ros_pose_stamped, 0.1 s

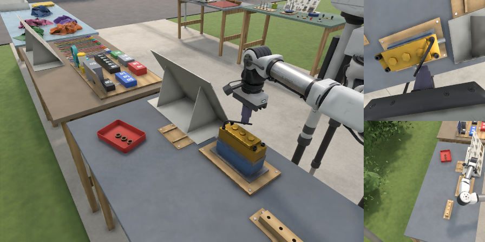R 537 -210 156, 1 0 -100, -8 -100 0, 0. Base. Camera 1115 219 639, -48 -66 -58, -81 58 0
pose: {position: {x: 0.5368, y: -0.2097, z: 0.1560}, orientation: {x: 0.999, y: -0.042, z: 0.003, w: 0.001}}
gripper: {position: 0.0000}
base: {forward: 0.0000, left: 0.0000, turn_left: 0.000}

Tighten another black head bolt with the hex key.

pose: {position: {x: 0.5632, y: -0.1838, z: 0.1554}, orientation: {x: 0.999, y: -0.042, z: -0.001, w: -0.002}}
gripper: {position: 0.0003}
base: {forward: 0.0000, left: -0.0001, turn_left: 0.000}
